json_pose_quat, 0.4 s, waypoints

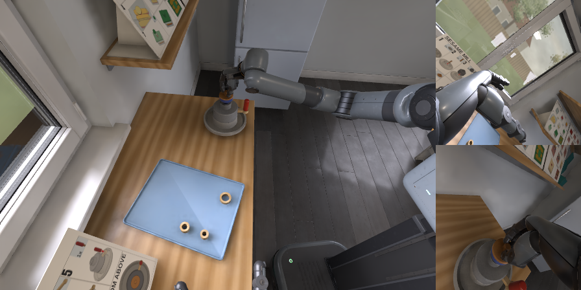R 482 -637 1062, 13 1 -99, 34 -94 3, 15, tips 17 32 123, 25 64 124, 6 61 124, -14 43 56. L 584 46 1273, 14 -99 4, -99 -14 -1, 96, tips 17 13 122, 29 -106 124, 6 -107 125, -18 -107 121. Camera 598 85 1653, -7 -60 -79, -100 10 1
{"right": {"position": [0.482, -0.637, 1.062], "rotation": [0.006, 0.983, 0.173, 0.065], "gripper": 0.015, "thumb": [0.017, 0.032, 0.123], "index": [0.025, 0.064, 0.124], "middle": [0.006, 0.061, 0.124], "ring": [-0.014, 0.043, 0.056]}, "left": {"position": [0.584, 0.046, 1.273], "rotation": [0.471, 0.521, -0.455, 0.548], "gripper": 0.096, "thumb": [0.017, 0.013, 0.122], "index": [0.029, -0.106, 0.124], "middle": [0.006, -0.107, 0.125], "ring": [-0.018, -0.107, 0.121]}}

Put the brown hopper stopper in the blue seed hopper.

{"right": {"position": [0.482, -0.636, 1.068], "gripper": 0.029, "thumb": [0.017, 0.022, 0.123], "index": [0.026, 0.071, 0.124], "middle": [0.006, 0.071, 0.124], "ring": [-0.013, 0.041, 0.064]}}
